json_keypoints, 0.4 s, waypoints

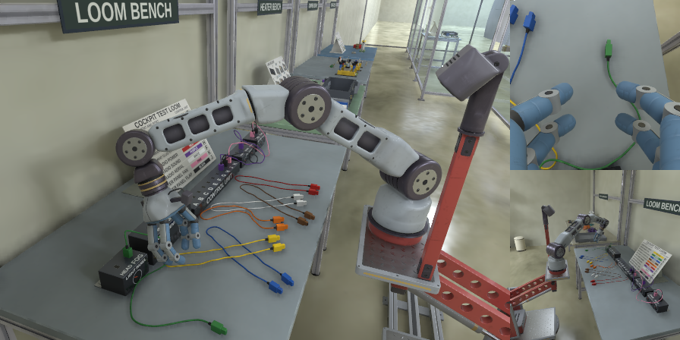R 763 457 159, -42 7 -91, 11 99 2, 42, tips 18 -29 147, 18 29 147, -18 29 147, -18 -29 147. Base. Camera 421 1015 679, 27 -86 -44, -94 -33 4
{"arm": {"points": [812.8, 449.1, 267.6, 759.3, 426.6, 158.1, 766.2, 488.1, 159.6], "thumb": [18.4, -28.9, 146.7], "index": [18.4, 29.0, 146.8], "middle": [-18.4, 29.1, 146.6], "ring": [-18.4, -29.2, 146.7]}, "base": [0.0, 0.0, 0.000]}

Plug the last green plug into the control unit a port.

{"arm": {"points": [778.1, 479.4, 166.7, 678.0, 465.7, 95.0, 688.5, 526.4, 95.2], "thumb": [18.4, -29.0, 146.7], "index": [18.4, 29.1, 146.7], "middle": [-18.4, 29.2, 146.6], "ring": [-18.4, -29.3, 146.7]}}
